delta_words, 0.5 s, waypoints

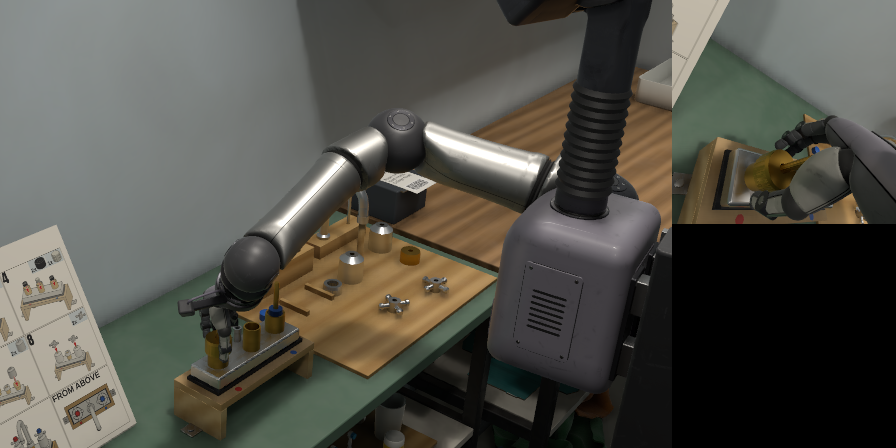R -108 805 1220, -1 100 0, -36 0 93, 47, tips 12 10 104, 20 69 105, 5 69 105, -8 34 55. Base. Camera 928, 3 45 89, 100 -7 0

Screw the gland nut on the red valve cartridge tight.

R right 1 up 1 near 1 ccw 72 close 10t500505500i500495500m500495500r500500500 B500500500
